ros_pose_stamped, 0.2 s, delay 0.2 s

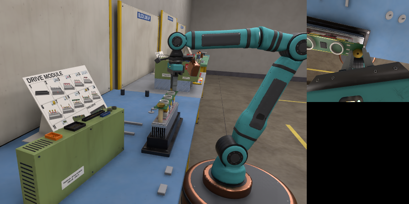R 385 47 189, 0 0 -100, 36 -93 0, 27. Camera 297 1130 433, 16 -95 -28, -98 -18 4
pose: {position: {x: 0.3854, y: 0.0467, z: 0.1891}, orientation: {x: -0.984, y: -0.181, z: 0.000, w: 0.001}}
gripper: {position: 0.0268}

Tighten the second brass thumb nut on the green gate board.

pose: {position: {x: 0.3861, y: 0.0463, z: 0.1883}, orientation: {x: -0.830, y: -0.558, z: 0.001, w: 0.001}}
gripper: {position: 0.0418}
